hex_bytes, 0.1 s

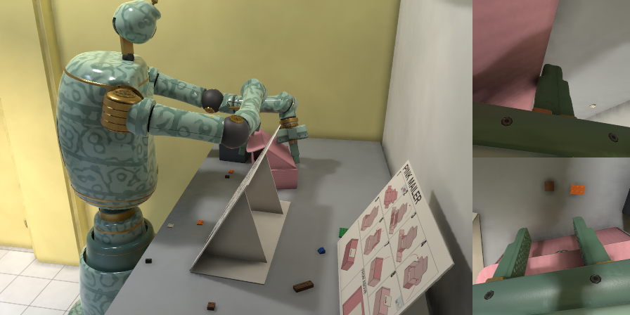R 13 580 1438, -21 98 -1, -6 -1 100, 51. L 213 632 1447, 18 89 -42, 98 -18 5, 0. Base. Camera 1495, 0 39 92, 100 1 0

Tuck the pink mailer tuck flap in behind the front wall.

79180083A7FE76A8098A9800800800800800800FF1800800800
